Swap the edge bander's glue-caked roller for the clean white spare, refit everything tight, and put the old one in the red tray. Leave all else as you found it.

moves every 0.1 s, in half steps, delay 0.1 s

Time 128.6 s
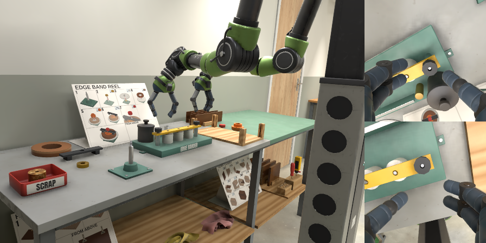C511 R529551594500600500581500559046t500468645i512532646m488531647e612493550 L486551545499600500403499475046t500531645i512469647m488468647e545493473

R524468478 L524468478
hold
R505496497
hold
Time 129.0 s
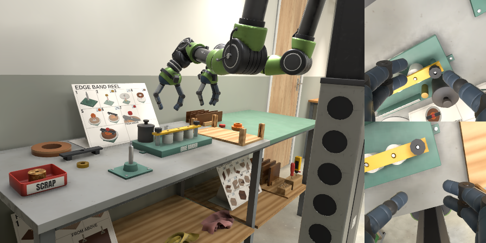C511 R534544590500600500581500559046t500468645i512531646m488531647e616494547 L491544541499600500403500475046t500532645i512469647m488469646e548494469

R503498498 L503498498
hold
hold
hold
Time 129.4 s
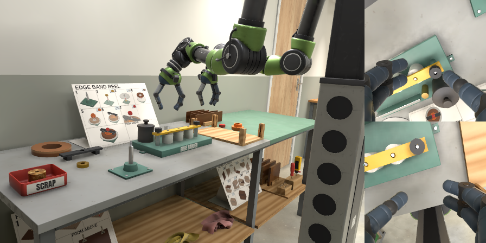C511 R535544590500600500581500559046t500468645i512531646m488531647e617494546 L491544541500600500403500475046t500532645i512469647m488469646e548494468

hold
R499500498
hold
hold
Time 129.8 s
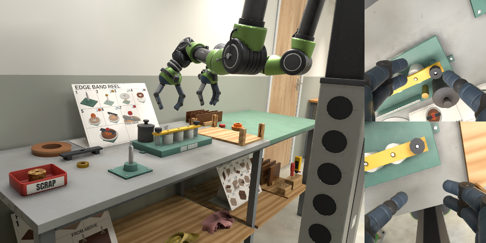C511 R535544590500600500581500559046t500468645i512531646m488531647e616494547 L491544541500600500403500475046t500532645i512469647m488469646e548494469

R501498497
hold
hold
hold
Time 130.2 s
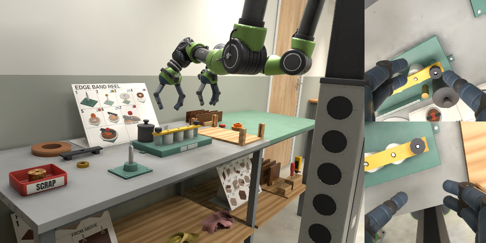C511 R534544589500600500581500559046t500468645i512531646m488531647e616494547 L491544541500600500403500475046t500532645i512469647m488469646e548494469

hold
hold
hold
hold
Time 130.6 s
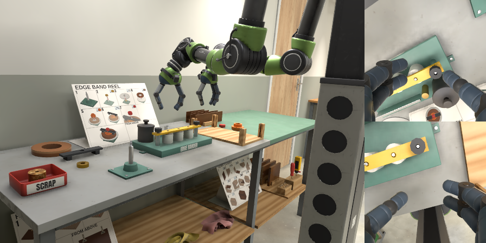C511 R534544589500600500581500559046t500468645i512531646m488531647e616494547 L491544541500600500403500475046t500532645i512469647m488469646e548494469

done
